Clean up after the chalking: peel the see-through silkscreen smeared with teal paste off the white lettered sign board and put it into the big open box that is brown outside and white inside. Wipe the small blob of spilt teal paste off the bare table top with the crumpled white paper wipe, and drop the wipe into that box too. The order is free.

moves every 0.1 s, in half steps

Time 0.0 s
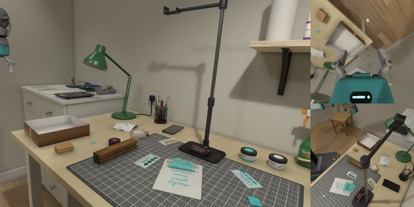C512 R352519428500600500400500490070e355470403

hold
R514500497498496498500
R537500493499492494500
R565498488497486488500
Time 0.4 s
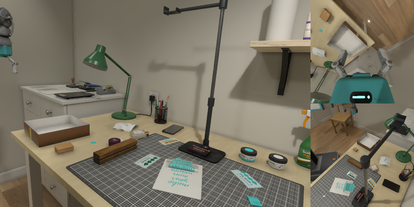C512 R357519427503600499401503486070e357470403

R592498484494482483496
R606496484492478481500
R610494482492476479496
R608494480492478479500
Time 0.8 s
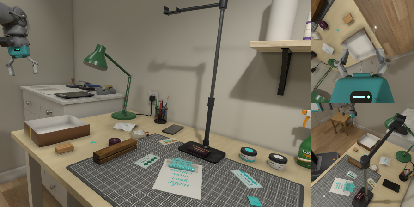C512 R380518423518598495406515469064e370470401

R608492480490478481500
R608490482488478481500
R608488482488478481497
R608486482488478481500
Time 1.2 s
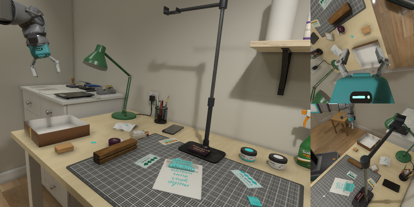C512 R404516419532594491415524453061e384470399

R610486482486478481497
R608486482486478481500
R608484484486478481500
R608482482484480480500
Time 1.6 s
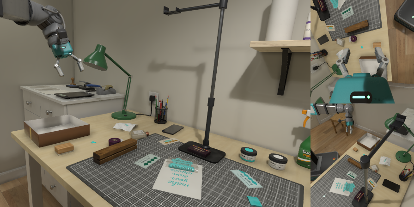C512 R428513415546588488428528437058e398470397

R608480482482480480497
R606480484482480480500
R606480484482482482497
R608478484482482482500
